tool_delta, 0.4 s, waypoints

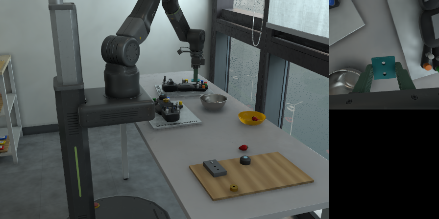R 163 515 1830, 0 100 0, 11 0 99, 41. Base. Camera 637, 0 35 94, 100 0 0

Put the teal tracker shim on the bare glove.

R567645507500501470461 B500500500
